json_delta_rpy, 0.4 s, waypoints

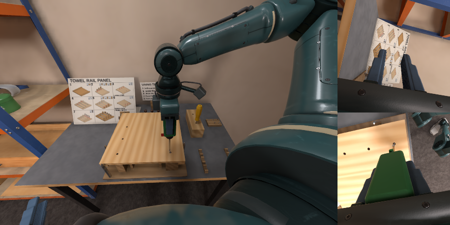R 337 -193 268, 0 -1 -100, -88 47 -1, 42. L 394 236 111, 100 -2 -2, 2 1 100, 26. Base. Head -32 38. Camera 101 -45 541, 67 -42 -62, -53 -85 0

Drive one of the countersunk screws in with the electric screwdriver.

{"right": {"position": {"x": -1.6, "y": -1.4, "z": -8.9}, "rotation": {"roll": 0.1, "pitch": 0.9, "yaw": -0.2}, "grip": 0.29}, "left": {"position": {"x": 0.6, "y": -0.4, "z": -0.3}, "rotation": {"roll": 0.0, "pitch": 0.1, "yaw": 0.0}}, "base": {"forward": -0.1, "left": 0.0, "turn_left": 0.0}}
